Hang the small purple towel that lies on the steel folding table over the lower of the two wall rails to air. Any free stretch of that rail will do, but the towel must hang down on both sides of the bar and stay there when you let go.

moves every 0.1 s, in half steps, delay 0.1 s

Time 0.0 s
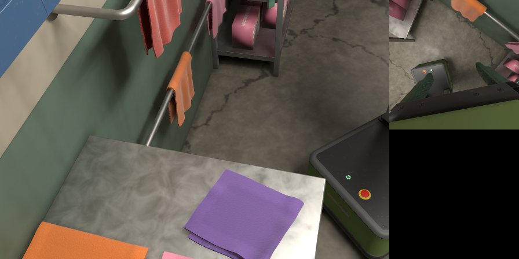C551 R535720565500600500452500588110e559653557

hold
R498500483500498500500
R496500455500496500493
R494500420500492500500
R492500390500490500496
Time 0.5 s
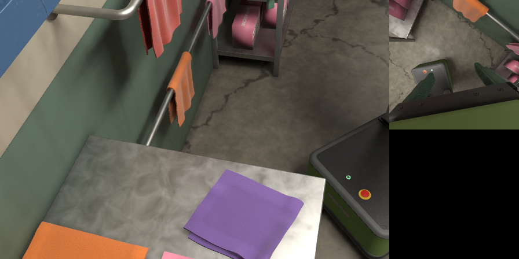C551 R535720560500600500450500587103e559653552

R491500370500488500500
R490500360500488500496
R491500357498488501500
R491500357498488501496
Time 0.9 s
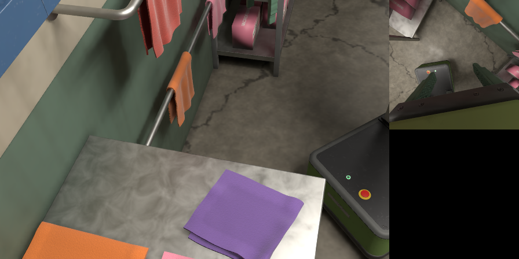C551 R533720537500600501444499583095e558653533

R491500357497488499500
R491500357497486499496
R491500357497486499500
R493500356498486501496
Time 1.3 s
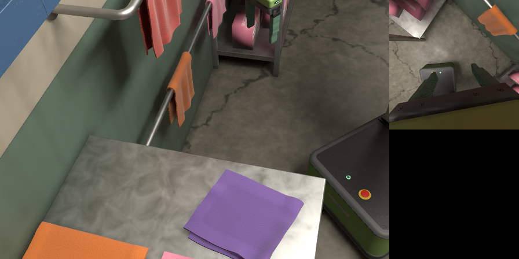C551 R532720514500600501438500578087e557653514

R493500356498488501500
R491500357498488501496
R491500357497488499500
R491500357497486499496
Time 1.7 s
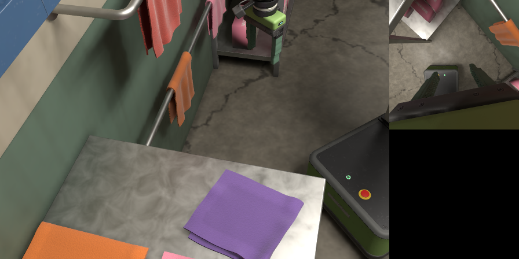C551 R531720490500600501433499574079e556653495

R491500357497486499500
R490500355498486501496
R490500355498488501500
R490500355498488501496
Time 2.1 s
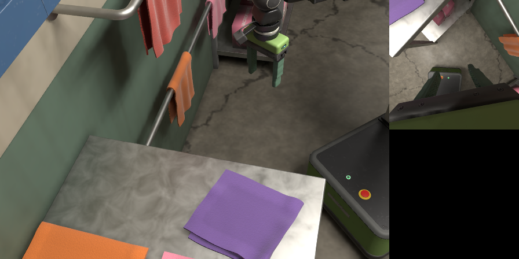C551 R530720466500600501427499568071e553653475

R489500358500488500500
R489500358500486500495
R491500357497486499500
R491500357497486499500
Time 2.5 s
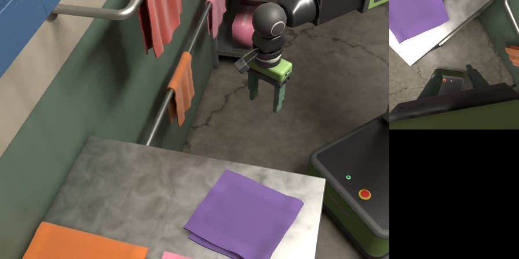C551 R528720442500600501422499563062e550653454

R492500368497488499500
R493500387498490501500
R496500419
R498500456498496501497
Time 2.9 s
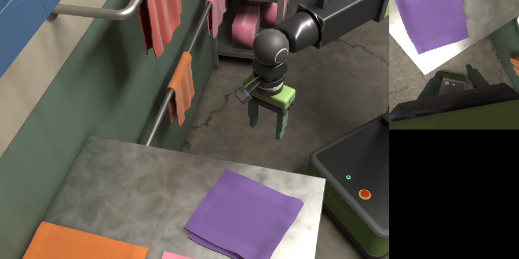C551 R527720423500600501419499558062e548653437

R498500483498498501497
hold
hold
hold
R500500500
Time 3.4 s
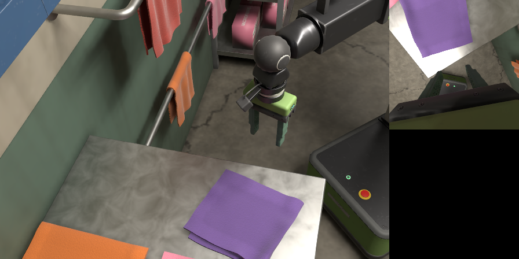C551 R527720421499600500418500557059e548653435

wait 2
R497500477
R494500452
R489500420500498500500
R486500400500496500497
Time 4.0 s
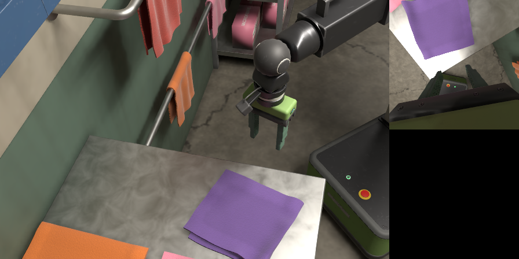C551 R527720414500600500418500557059e547653429

R484500387
R485500380500496500500
R485500380
R486500382499496498500
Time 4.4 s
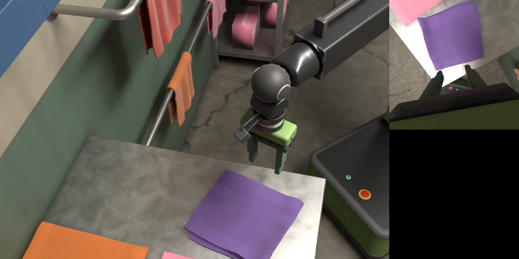C551 R524720395500600501417499555056e543653411

R487500397
R489500416
R493500445498498501500
hold
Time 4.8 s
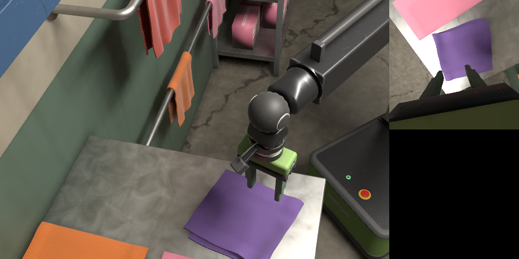C551 R523720380500600501416500554056e540653397

hold
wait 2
R500502500
R500512500e500512500
R500526500e500526500
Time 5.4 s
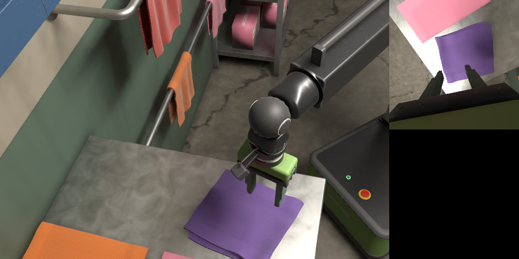C551 R522721379500600500416500554056e540654397

R500544500e500542500
R500558500e500552500
R500572500e500558500
R500572500e500558500
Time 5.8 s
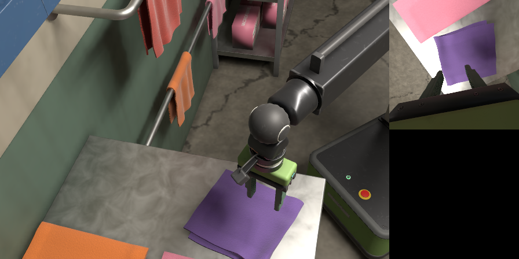C551 R522727379500600500416500554056e540662397

R500570500e500558500
R500572500e500558500
R500572500e500558500
R500570500e500558500
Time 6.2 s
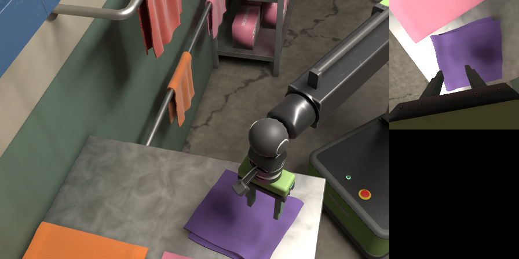C551 R522738379500600500416500554056e540672397

R500572500e500558500
R500570500e500558500
R500570500e500558500
R500568500e500558500
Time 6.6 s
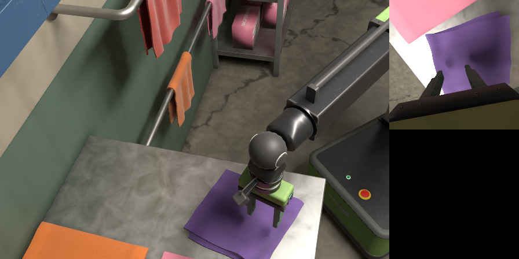C551 R522747379500600500416500554056e540682397

R500562500e500558500
R500548500e500548500
hold
R500512500
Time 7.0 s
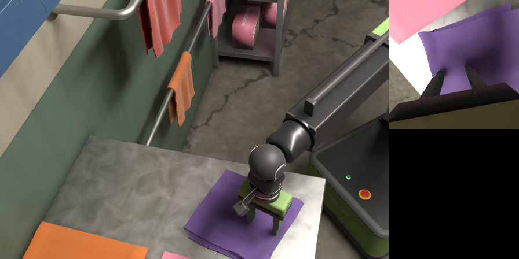C551 R522757379500600500416500554056e540690397

R500504500500500500497
R499504498500500500496
hold
hold
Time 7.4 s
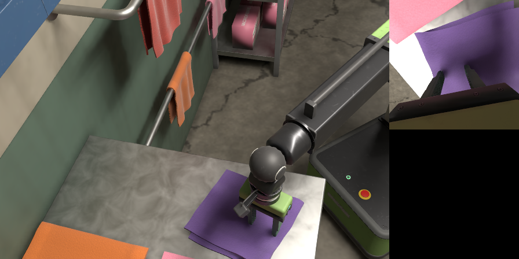C551 R523757379500600500416500554053e540690397

hold
hold
R497502499502500499490
R497502499502502499490
R497504499502502499490
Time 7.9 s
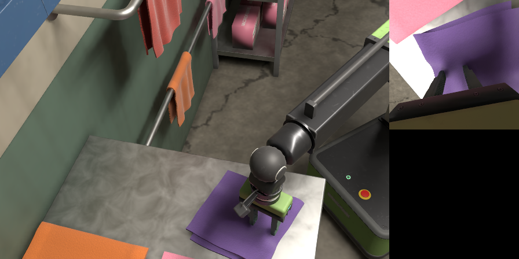C551 R523757379500600500416500554045e540690396

R497504499500500500490
R497504499500500500490
R497502499500500500490
R497502499500500500490
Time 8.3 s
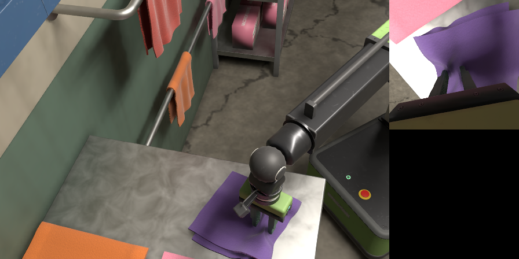C551 R523757379500600500416500554030e540690397

R497502499501498502490
R496502500506498508490
R494502501511500517490
R490496503518500527492
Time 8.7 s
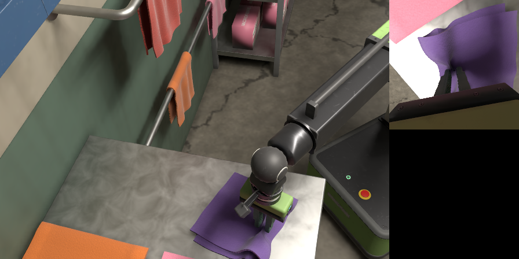C551 R523757379496600502416496554016e542690395

R487490504524500535492
R483480506528500542494
R483470506529500544495
R480460510529500546500
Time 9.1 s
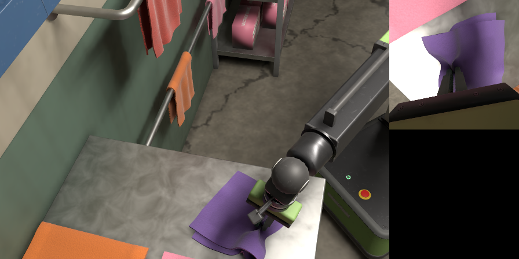C551 R520755380476596515419471551006e553691389

R477450512529500544500
R472442516529500544500
R467434519529500544500
R466428521529500544490
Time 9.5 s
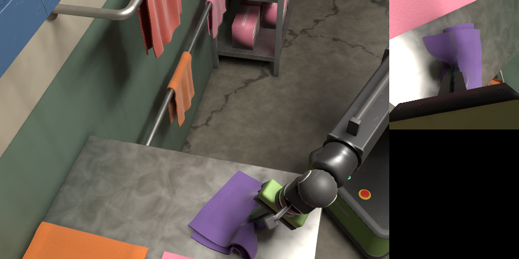C551 R516746383453583530430445545006e562690383

R466420526529500544500
R466414530529500544500
R468408534529500544500
R468402538529498544500
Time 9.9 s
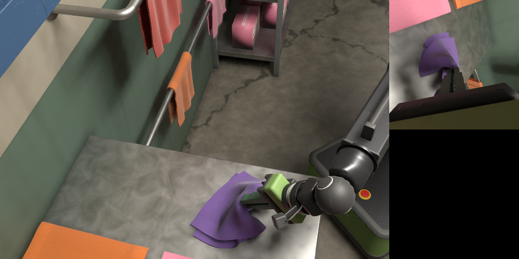C551 R510733387435564541446423534005e568690380

R468396543529498544500
R465390551529496544500
R460388558529496544500
R453390575526494543500
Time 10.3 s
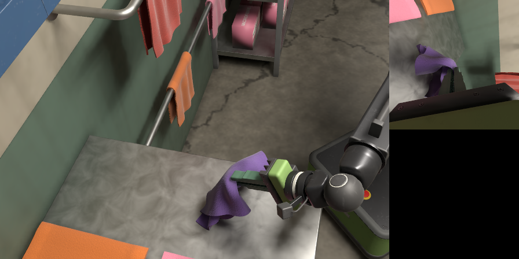C551 R505717395422539548466408520005e572690383

R447398591524494539500
R450416610518492531500
R456436623514490524500
R464454634511488517500
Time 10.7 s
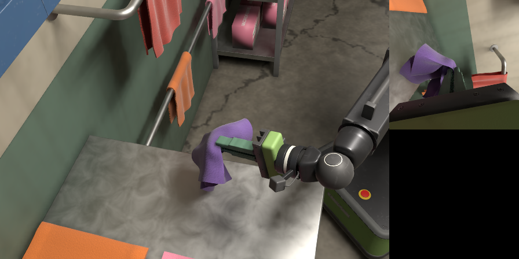C551 R496703411414518548484402509005e570690399

R471464640506488513500
R475474642504488509500
R477482641504488507500
R475490642502488504500
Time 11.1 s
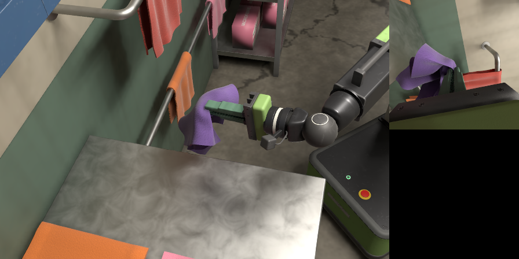C551 R491698435410512542490401505005e570690424

R472496641501488502500
R472506641499488498500
R471512640497490495500
R473520639497490490500
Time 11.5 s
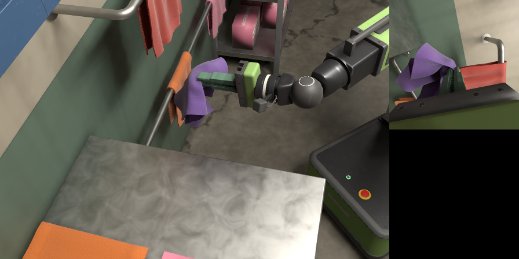C551 R486699458407512535489401505005e569690449

R473528639496490488500
R472534637495490485500
R473540634494492483500
R476540617494492483500
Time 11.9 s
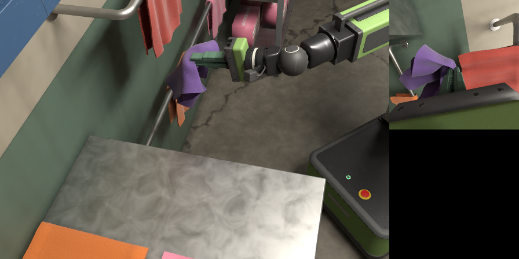C551 R481704481407520530481402506005e566690472

R480536595495494485500
R487524560
R493514530499498494500
hold
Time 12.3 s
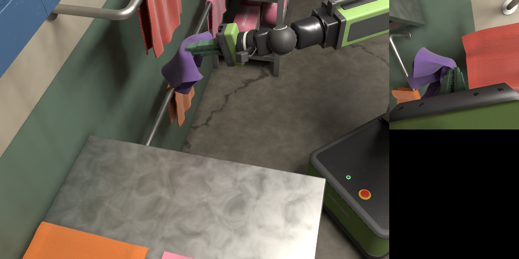C551 R479708493407527526474404508005e564690484

hold
hold
hold
hold
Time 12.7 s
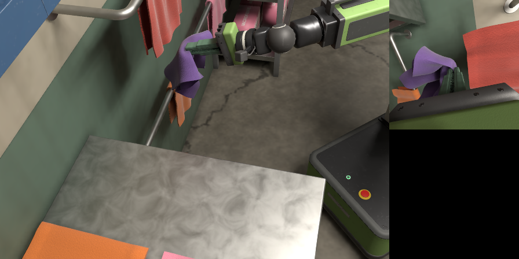C551 R478709494407527526474404508005e564690484

hold
hold
hold
hold
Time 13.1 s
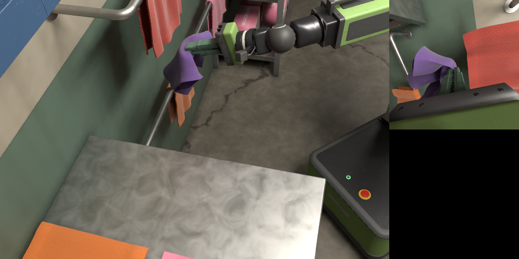C551 R478709494407527526474404508005e564690484

hold
hold
hold
hold
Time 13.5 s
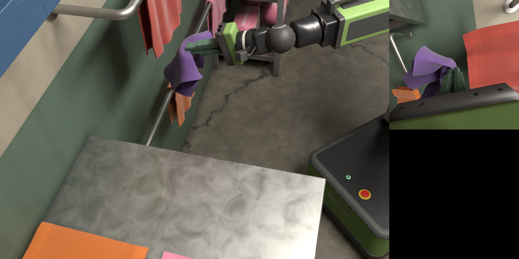C551 R478709494407527526474404508005e564690484

hold
hold
hold
hold
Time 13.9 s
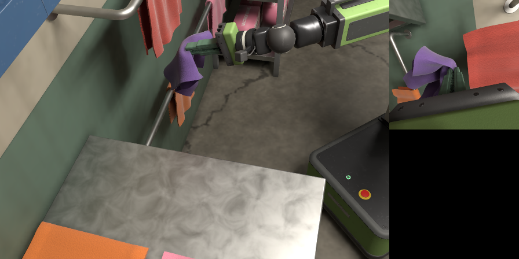C551 R478709494407527526474404508005e564690484

hold
hold
hold
hold
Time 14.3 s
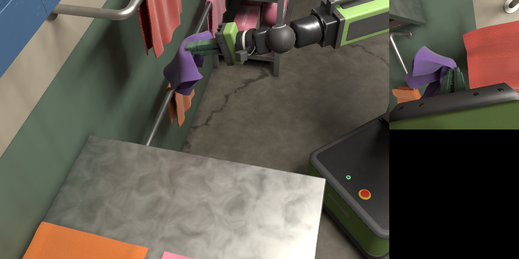C551 R478709494407527526474404508005e564690484

hold
hold
hold
hold
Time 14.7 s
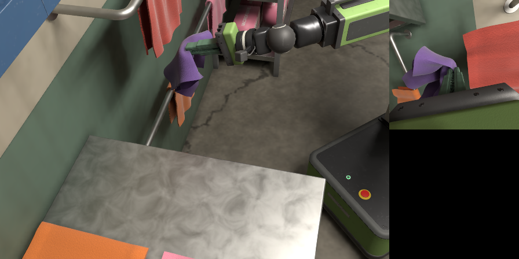C551 R478709494407527526474404508005e564690484

hold
hold
hold
R526574494490502467500
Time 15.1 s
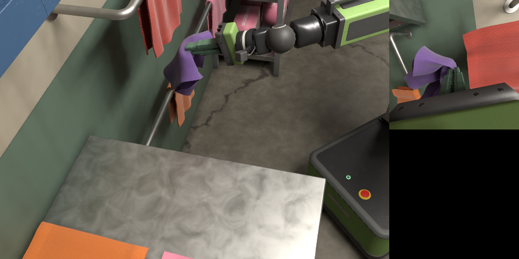C551 R478709494407527526474404508005e564690484

R570652483480502429500
R630720460469500393500
R697738437461498368500
R755716415454496355500
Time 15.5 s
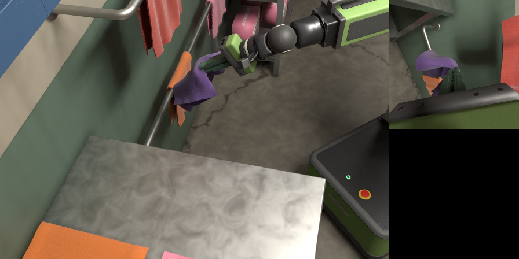C551 R495737490431569522434427520005e565690484

R767658409456496363500
R615566458480496438500
R428470516507498528500
R287380562529500599500
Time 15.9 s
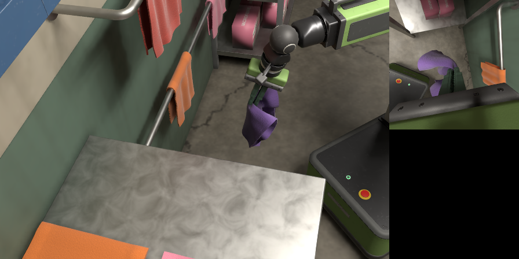C551 R519753482467594510410465526005e565690484

R274332566535500619500
R401418529517500556500
R566542480492498470500
R704626438471500401500
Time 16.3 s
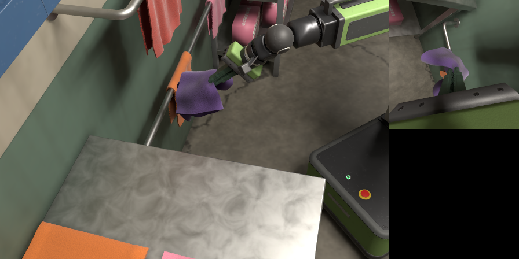C551 R497740489436575519428433521004e564690484

R747624421463498382500
R621562460481498440500
R450482512504498518500
R326416551523500578500
